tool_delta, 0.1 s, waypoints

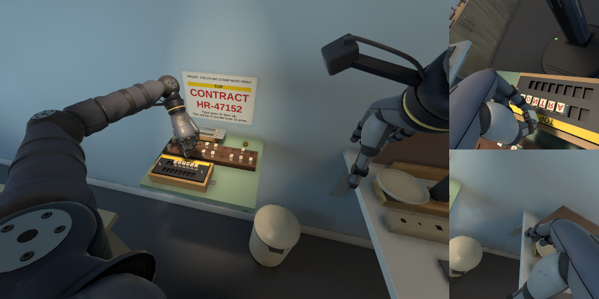R 227 222 217, 0 100 0, 52 0 85, 96, tips 15 -12 123, 21 106 124, 4 106 125, -13 107 122, -28 104 102. L -139 450 469, 1 100 0, -51 1 86, 3, tips 15 -33 125, 16 -58 126, 7 -44 67, -10 -41 59, -21 -41 54. Camera 1350, 0 69 73, 100 0 0

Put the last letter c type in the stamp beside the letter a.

R500499500 L524507500500501542497t501493498i501507498m500500500r500500500l500500500
